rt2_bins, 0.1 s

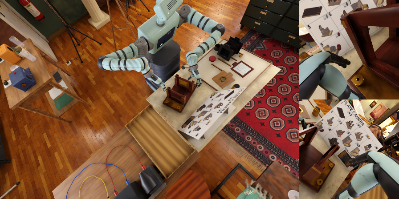R 458 -342 254, 0 0 -100, 99 17 0, 81, tips 13 -10 103, 18 89 104, 3 90 105. L 539 -76 59, 0 -31 -95, -100 -2 1, 81, tips 12 11 103, 20 -86 105, 5 -89 105. Base. Camera 867 -563 1037, -43 12 -89, 63 75 -20

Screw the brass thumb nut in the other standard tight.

0 128 128 128 128 128 128 0 128 128 128 128 128 128 128 128 128 128 127 124 128 127 128 0 128 127 128 128 130 129 128 130 128 128 128 128
